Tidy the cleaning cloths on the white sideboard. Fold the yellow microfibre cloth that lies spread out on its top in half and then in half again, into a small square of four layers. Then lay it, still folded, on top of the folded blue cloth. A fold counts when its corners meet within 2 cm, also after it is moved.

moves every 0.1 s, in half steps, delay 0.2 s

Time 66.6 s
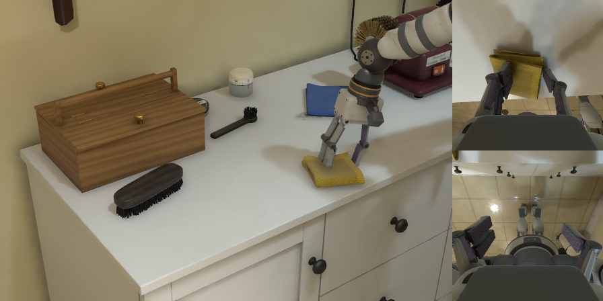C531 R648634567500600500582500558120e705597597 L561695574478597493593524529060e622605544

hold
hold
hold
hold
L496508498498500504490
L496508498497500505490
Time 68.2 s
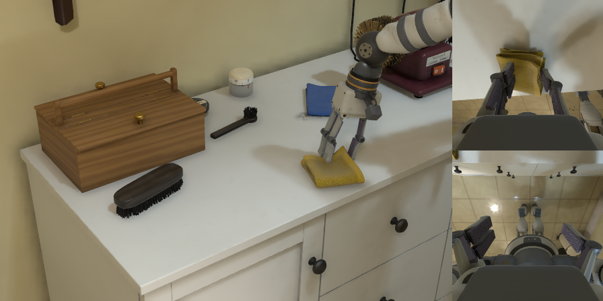C531 R648634567500600500582500558120e705597597 L559690573478597493593523529043e622603543

L500500500
hold
hold
hold
hold
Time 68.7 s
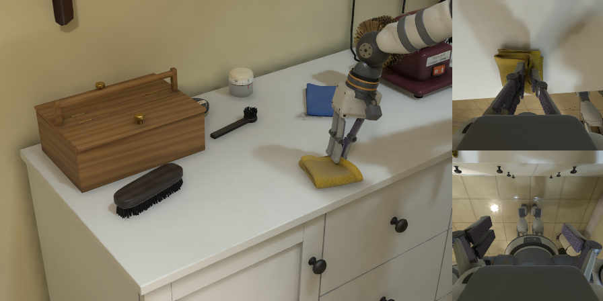C531 R648634567500600500582500558120e705597597 L559690573477597493593524529008e622603543

L499496502
L497490505
L495490509
L495498509
L496508507
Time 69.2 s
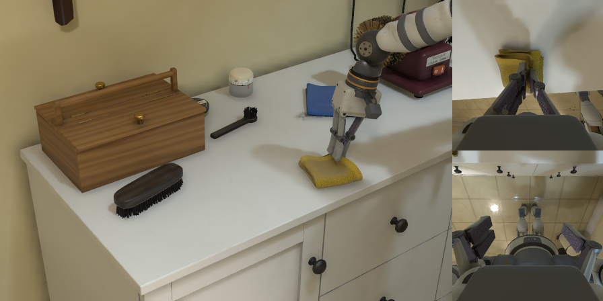C531 R648634567500600500582500558120e705597597 L559689574477597493593524529004e622603543

L501514503
L502512501
hold
hold
hold
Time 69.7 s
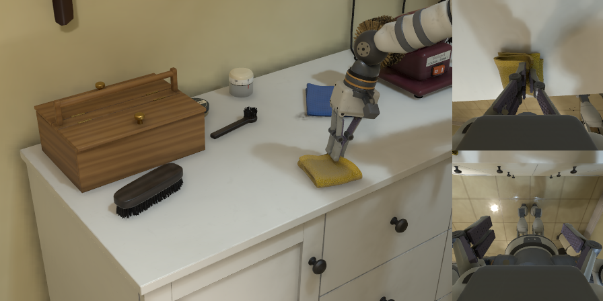C531 R648634567500600500582500558120e705597597 L559691575477597493593524529004e621605544

L502506501501500498540
L503510504501500498540
L505508503500500500540
L505500503500500500540
L505492498500500500540
L503486495500500500518
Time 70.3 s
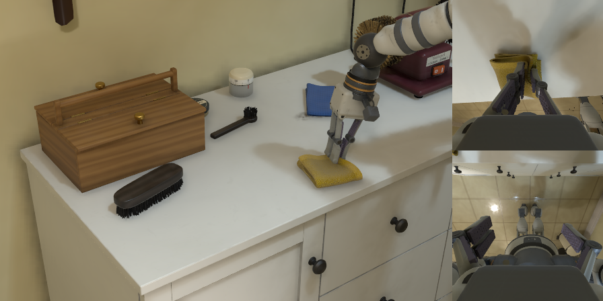C531 R648634567500600500582500558120e705597597 L559692576478597493593524529019e621605544

hold
hold
hold
hold
hold
